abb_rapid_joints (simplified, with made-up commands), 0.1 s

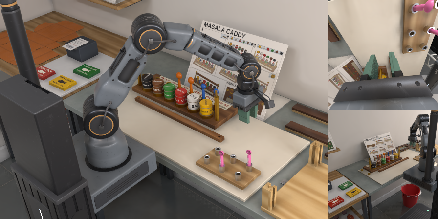R joints 37 29 95 0 55 53, 448 -288 155, 1 0 -100, -100 0 -1, 30. Torso joints 504. Base. Camera -656 -1101 1096, 56 62 -55, 70 -71 -9
MoveAbsJ [36.7,29.1,95.4,0.4,54.9,53.3], v10, fine, tool0;
g_MoveTo 29.7;
Set_torso [503.7];
Set_base [0.0,0.0,0.0];

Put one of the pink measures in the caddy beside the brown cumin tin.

MoveAbsJ [42.4,27.4,98.2,0.2,54.0,47.8], v300, fine, tool0;
